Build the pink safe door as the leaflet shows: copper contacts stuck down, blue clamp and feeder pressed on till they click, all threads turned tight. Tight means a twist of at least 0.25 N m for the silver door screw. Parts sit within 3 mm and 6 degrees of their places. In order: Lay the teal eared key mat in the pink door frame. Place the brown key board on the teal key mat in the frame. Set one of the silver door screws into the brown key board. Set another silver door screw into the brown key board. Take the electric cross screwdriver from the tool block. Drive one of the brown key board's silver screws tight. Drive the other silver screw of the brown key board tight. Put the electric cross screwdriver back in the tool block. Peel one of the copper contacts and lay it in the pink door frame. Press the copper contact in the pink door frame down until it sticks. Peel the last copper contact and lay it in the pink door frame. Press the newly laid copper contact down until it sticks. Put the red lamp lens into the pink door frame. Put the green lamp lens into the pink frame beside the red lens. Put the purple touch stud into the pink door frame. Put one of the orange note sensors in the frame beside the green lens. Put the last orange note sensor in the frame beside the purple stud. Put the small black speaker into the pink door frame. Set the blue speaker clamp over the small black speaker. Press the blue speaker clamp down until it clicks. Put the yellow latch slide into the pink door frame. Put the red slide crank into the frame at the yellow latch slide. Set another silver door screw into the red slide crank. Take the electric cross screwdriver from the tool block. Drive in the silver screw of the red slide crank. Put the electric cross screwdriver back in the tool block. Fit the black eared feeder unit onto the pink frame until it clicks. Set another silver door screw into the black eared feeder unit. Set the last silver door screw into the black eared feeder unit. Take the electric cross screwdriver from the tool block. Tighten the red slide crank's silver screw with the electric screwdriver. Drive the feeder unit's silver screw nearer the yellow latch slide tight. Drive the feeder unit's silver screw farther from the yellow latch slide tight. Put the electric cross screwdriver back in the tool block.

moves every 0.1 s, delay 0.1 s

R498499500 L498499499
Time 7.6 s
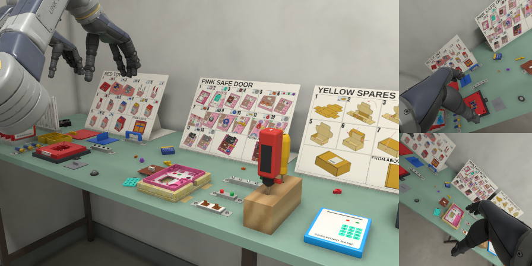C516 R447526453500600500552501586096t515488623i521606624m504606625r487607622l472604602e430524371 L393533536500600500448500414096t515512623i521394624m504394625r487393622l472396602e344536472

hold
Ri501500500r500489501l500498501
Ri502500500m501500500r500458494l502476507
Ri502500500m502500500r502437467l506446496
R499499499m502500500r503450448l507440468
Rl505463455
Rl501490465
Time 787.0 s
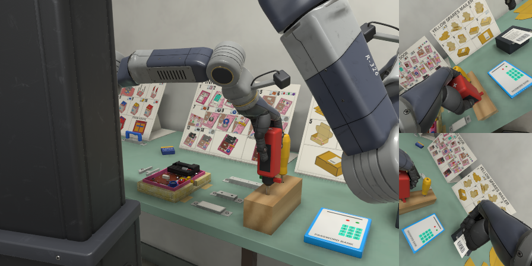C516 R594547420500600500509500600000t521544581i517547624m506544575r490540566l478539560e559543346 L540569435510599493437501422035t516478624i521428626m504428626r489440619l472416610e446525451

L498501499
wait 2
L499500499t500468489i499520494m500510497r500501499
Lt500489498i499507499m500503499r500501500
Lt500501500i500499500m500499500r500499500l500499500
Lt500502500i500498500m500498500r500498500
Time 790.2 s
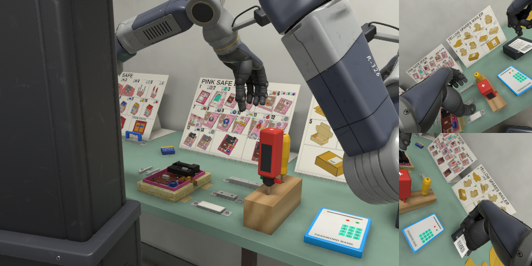C516 R594547420500600500509500600000t521544581i517547624m506544575r490540566l478539560e559543346 L524541440508600496439502421060t515491624i521415625m504416626r487415621l473414610e439515460

L446501516501498503500e452507504
L448501515501498503500e451506501
L448500515502498503500e449504498
L447500516502498503500e447503493
L447500516501499503500e445502488
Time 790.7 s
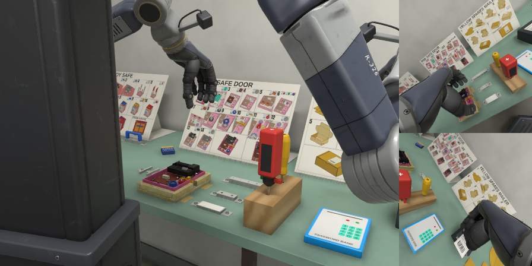C516 R594547420500600500509500600000t521544581i517547624m506544575r490540566l478539560e559543346 L492541451503600499442501419060t515491624i521415625m504416626r487415621l473414610e411519459

L450500515501499503500e447501484
L463500511501499503500e461499486
L478500505e477498491
L490500502
hold
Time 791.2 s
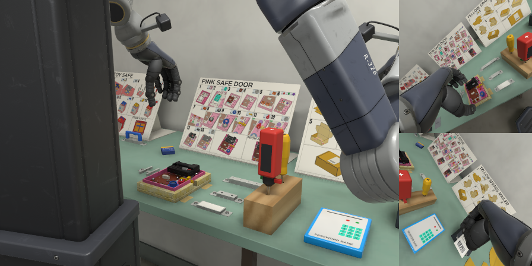C516 R594547420500600500509500600000t521544581i517547624m506544575r490540566l478539560e559543346 L478541455501600500442500418060t515491624i521415625m504416626r487415621l473414610e392519453

hold
hold
hold
Rt500501507i499510503m500500504r500500501
Rt498493527i498526505m499501520r500498513l501498505
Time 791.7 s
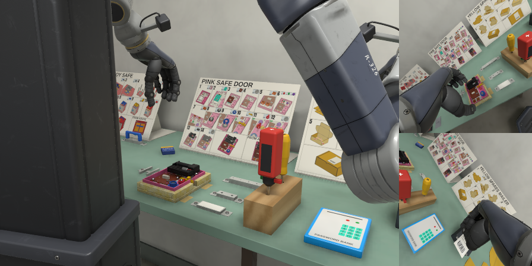C516 R594547420500600500509500600000t521544585i517553626m506543578r490540567l478539560e559543346 L478541455500600500442500418060t515491624i521415625m504416626r487415621l473414610e392519453

Rt496470541i500541503m498522541r499507537l500501526
Rt495447533i504546497m498555543r497544553l497525545
Rt497454515i503528496m499553527r498561540l493560536
Rt498473501i504517496m500535508r499551516l494561514
Rt499490498m500517500l498536497
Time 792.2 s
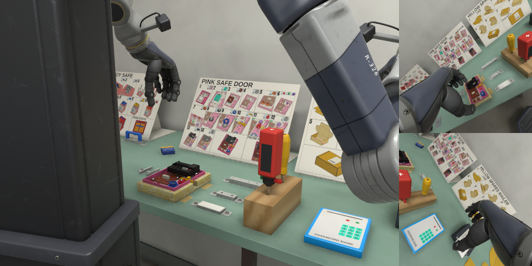C516 R594547420500600500509500600096t515490624i520603625m504600626r488598623l471596606e559543346 L478541455500600500442500418060t515491624i521415625m504416626r487415621l473414610e392519453

Rr500513498l501512496
hold
Rr500505499l500503499
Rl499503498
hold
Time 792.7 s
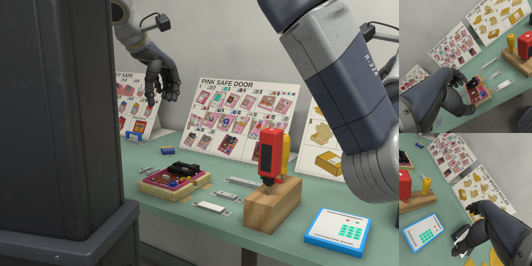C516 R594547420500600500509500600096t515488623i521605624m504606625r488607622l472602603e559543346 L478541455500600500442500418060t515491624i521415625m504416626r487415621l473414610e392519453

hold
hold
hold
hold
hold
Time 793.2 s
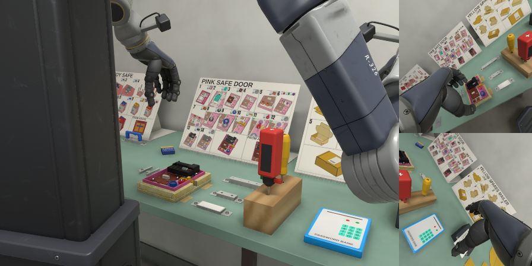C516 R594547420500600500509500600096t515488623i521605624m504606625r488607622l472601604e559543346 L478541455500600500442500418060t515491624i521415625m504416626r487415621l473414610e392519453

done
